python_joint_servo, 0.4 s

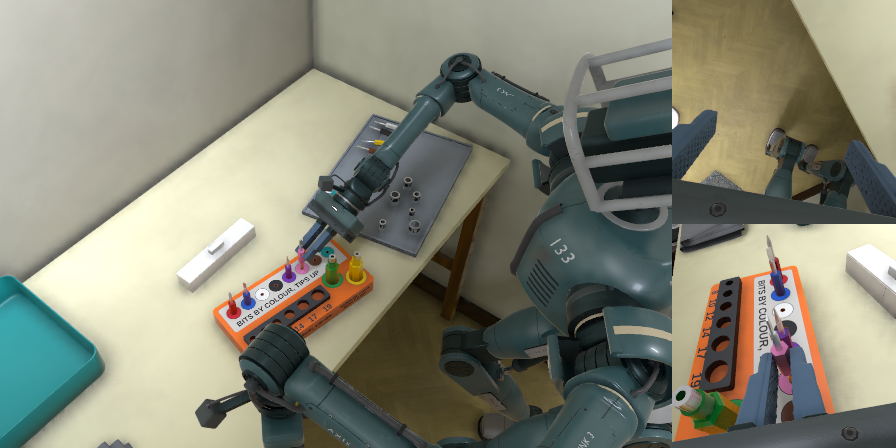R joints 84 52 -104 107 -129 16 33, 544 -93 82, 57 65 -51, 75 -66 0, 13. L joints 121 55 -108 83 107 -100 42, 490 351 251, 0 0 -100, 26 -97 0, 110. Torso joints 268. Base. Camera 384 666 1060, 8 -65 -76, -99 -13 1
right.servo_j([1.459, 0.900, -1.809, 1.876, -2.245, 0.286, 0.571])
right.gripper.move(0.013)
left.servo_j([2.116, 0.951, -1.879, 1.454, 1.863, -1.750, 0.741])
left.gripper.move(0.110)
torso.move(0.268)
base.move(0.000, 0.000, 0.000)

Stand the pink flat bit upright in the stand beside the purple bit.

right.servo_j([1.431, 0.895, -1.800, 1.866, -2.278, 0.279, 0.585])
right.gripper.move(0.001)
left.servo_j([2.118, 0.950, -1.878, 1.451, 1.864, -1.753, 0.740])
torso.move(0.267)
